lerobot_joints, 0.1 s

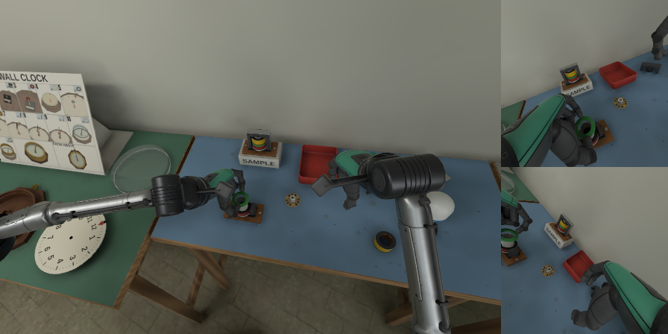R joints -2 47 38 122 58 -90 1, 418 -446 132, 0 0 -100, 100 2 0, 54, tips 15 12 124, 24 81 125, 6 81 125, -10 40 66, -21 39 59. L joints 85 4 -91 91 43 -60 87, 463 -224 65, -11 -35 -93, -96 29 0, 23, tips 17 -21 106, 16 -73 108, 6 -45 64, -10 -43 57, -22 -41 52. Torso joints 215. Base. Camera 136 -278 617, 61 3 -79, -8 -99 -10
{"right_j1.pos": -2.2, "right_j2.pos": 46.6, "right_j3.pos": 38.3, "right_j4.pos": 122.0, "right_j5.pos": 58.0, "right_j6.pos": -89.9, "right_j7.pos": 0.7, "right_grip.pos": 56, "right_thumb_x.pos": 14.5, "right_thumb_y.pos": 12.1, "right_thumb_z.pos": 124.1, "right_index_x.pos": 24.1, "right_index_y.pos": 81.0, "right_index_z.pos": 125.2, "right_middle_x.pos": 6.1, "right_middle_y.pos": 81.3, "right_middle_z.pos": 125.1, "right_ring_x.pos": -10.0, "right_ring_y.pos": 40.3, "right_ring_z.pos": 65.8, "right_little_x.pos": -21.1, "right_little_y.pos": 39.5, "right_little_z.pos": 59.3, "left_j1.pos": 84.6, "left_j2.pos": 4.3, "left_j3.pos": -90.6, "left_j4.pos": 90.7, "left_j5.pos": 43.0, "left_j6.pos": -59.9, "left_j7.pos": 86.6, "left_grip.pos": 24, "left_thumb_x.pos": 16.5, "left_thumb_y.pos": -20.7, "left_thumb_z.pos": 106.5, "left_index_x.pos": 16.4, "left_index_y.pos": -73.0, "left_index_z.pos": 107.9, "left_middle_x.pos": 6.2, "left_middle_y.pos": -44.5, "left_middle_z.pos": 64.4, "left_ring_x.pos": -9.7, "left_ring_y.pos": -42.7, "left_ring_z.pos": 57.0, "left_little_x.pos": -21.8, "left_little_y.pos": -41.3, "left_little_z.pos": 51.8, "t1.pos": 215.3, "forward.pos": 0.0, "left.pos": 0.0, "turn_left.pos": 0.0}

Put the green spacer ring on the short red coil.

{"right_j1.pos": -2.2, "right_j2.pos": 46.6, "right_j3.pos": 38.3, "right_j4.pos": 122.0, "right_j5.pos": 58.0, "right_j6.pos": -89.9, "right_j7.pos": 0.7, "right_grip.pos": 56, "right_thumb_x.pos": 14.7, "right_thumb_y.pos": 13.0, "right_thumb_z.pos": 124.1, "right_index_x.pos": 24.1, "right_index_y.pos": 80.6, "right_index_z.pos": 125.2, "right_middle_x.pos": 6.0, "right_middle_y.pos": 80.9, "right_middle_z.pos": 125.0, "right_ring_x.pos": -10.0, "right_ring_y.pos": 40.3, "right_ring_z.pos": 65.8, "right_little_x.pos": -21.6, "right_little_y.pos": 39.6, "right_little_z.pos": 58.9, "left_j1.pos": 84.6, "left_j2.pos": 4.4, "left_j3.pos": -90.6, "left_j4.pos": 90.7, "left_j5.pos": 43.0, "left_j6.pos": -59.8, "left_j7.pos": 86.5, "left_grip.pos": 9, "left_thumb_x.pos": 16.5, "left_thumb_y.pos": -23.7, "left_thumb_z.pos": 105.7, "left_index_x.pos": 16.6, "left_index_y.pos": -69.9, "left_index_z.pos": 106.9, "left_middle_x.pos": 6.2, "left_middle_y.pos": -44.1, "left_middle_z.pos": 65.6, "left_ring_x.pos": -9.8, "left_ring_y.pos": -42.2, "left_ring_z.pos": 58.0, "left_little_x.pos": -21.0, "left_little_y.pos": -40.3, "left_little_z.pos": 53.5, "t1.pos": 215.3, "forward.pos": 0.0, "left.pos": 0.0, "turn_left.pos": 0.0}
